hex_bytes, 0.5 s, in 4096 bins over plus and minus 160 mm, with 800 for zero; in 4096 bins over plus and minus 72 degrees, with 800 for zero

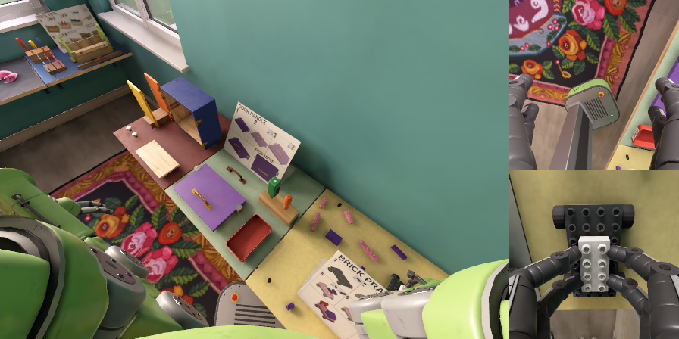R 594 899 40, 0 100 1, 69 0 72, 24, tips 19 -19 145, 18 21 145, -18 21 145, -18 -20 145. L -529 628 207, 0 100 0, 51 0 86, 126, tips 18 74 147, 18 -74 147, -18 -74 147, -18 74 147. Base. Camera 955, 0 82 57, 100 0 0

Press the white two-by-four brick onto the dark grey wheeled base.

7F680E7C4800800800EC68008008008008008008008008008008008007FB8067FD800800800000800800800800800800800800800800800800800800800
